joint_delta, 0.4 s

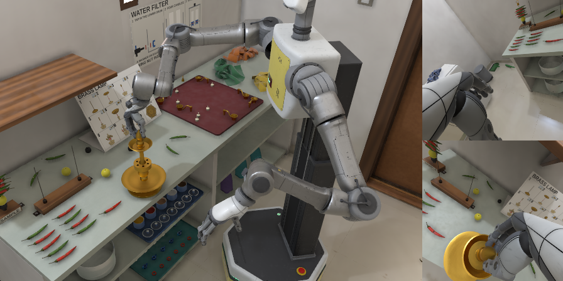R joints 83 27 -81 90 73 -91 129, 661 20 275, -23 26 -94, 63 -70 -34, 21, tips 15 31 134, 27 69 135, 7 68 135, -11 47 60. L joints -18 48 13 135 36 -78 29, 421 501 223, 0 0 -100, -99 -17 0, 104, tips 9 10 133, 25 -112 135, 7 -113 135, -11 -113 131. Torso joints 847. Base. Camera 602 1301 1189, -14 -79 -60, -99 16 2

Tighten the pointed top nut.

R504490504482526475598485t503541481i496481492m499482492r500500500 L501501499500500499501500 B500500500
